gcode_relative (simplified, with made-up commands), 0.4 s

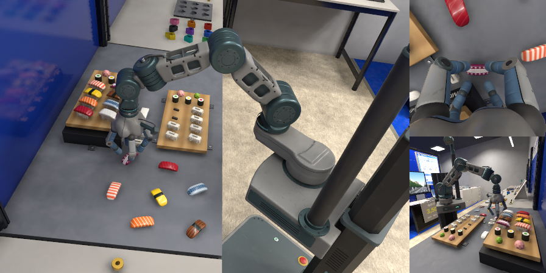R 530 348 846, 0 0 -100, 50 87 1, 49, tips 0 -34 157, 34 0 158, 0 34 157, -34 0 158. Base. Camera -125 830 1660, 44 -60 -67, -72 -68 13

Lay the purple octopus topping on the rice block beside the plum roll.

G91 G1 X-0.4 Y-0.7 Z-22.0 A0.0 B0.0 C0.0 S61.2
